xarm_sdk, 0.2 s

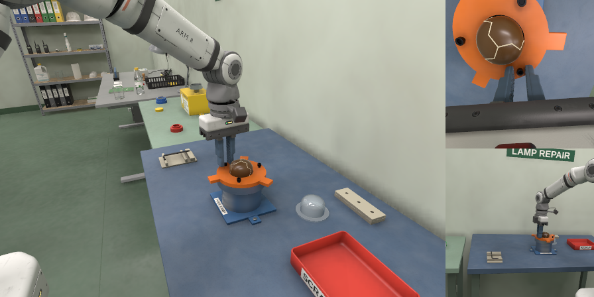R 594 240 111, -1 0 -100, -100 -9 1, 15. Camera 385 -311 419, 31 85 -42, 93 -36 -4
arm.set_servo_cartesian([594.4, 240.0, 110.6, 179.7, 0.3, -84.6])
arm.set_gripper_position(119)

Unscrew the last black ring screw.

arm.set_servo_cartesian([593.7, 240.0, 110.4, 179.6, -0.1, -116.5])
